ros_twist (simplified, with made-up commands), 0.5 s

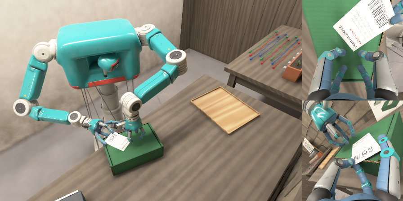R 419 -27 864, 60 79 -8, 2 -12 -99, 0, tips 0 -2 121, 75 0 122, 0 7 120, -76 0 122. L 488 71 890, 1 -2 -100, -59 -80 1, 43, tips 0 27 123, 30 0 124, 0 -29 124, -27 0 123. Base. Camera 1105 -14 1676, -71 20 -67, 29 96 -2

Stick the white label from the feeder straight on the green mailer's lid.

right_twist: {linear: {x: 0.000, y: 0.000, z: 0.000}, angular: {x: 0.00, y: 0.00, z: 0.00}}
right_gripper: {position: 0.000}
right_thumb: {thumb_x: 0.000, thumb_y: 0.000, thumb_z: 0.000}
right_index: {index_x: 0.000, index_y: 0.000, index_z: 0.000}
right_middle: {middle_x: 0.000, middle_y: -0.001, middle_z: 0.001}
right_ring: {ring_x: 0.000, ring_y: 0.000, ring_z: 0.000}
left_twist: {linear: {x: 0.006, y: 0.086, z: -0.040}, angular: {x: 0.01, y: 0.00, z: 0.00}}
left_gripper: {position: 0.040}
left_thumb: {thumb_x: 0.000, thumb_y: 0.000, thumb_z: 0.000}
left_index: {index_x: 0.000, index_y: 0.000, index_z: 0.000}
left_middle: {middle_x: 0.000, middle_y: 0.000, middle_z: 0.000}
left_ring: {ring_x: 0.000, ring_y: 0.000, ring_z: 0.000}
cmd_vel: {linear: {x: 0.000, y: 0.000}, angular: {z: 0.000}}
